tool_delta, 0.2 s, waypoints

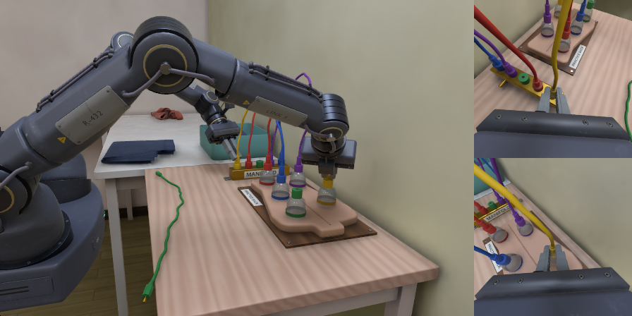R 224 249 764, 25 70 67, 94 0 -34, 11. L 0 288 1048, 46 70 -54, -76 0 -65, 11. Base. Camera 363, 0 27 96, 100 -1 0

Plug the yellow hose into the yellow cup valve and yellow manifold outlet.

R498500502500499500510 L498500502500500500510 B500500500
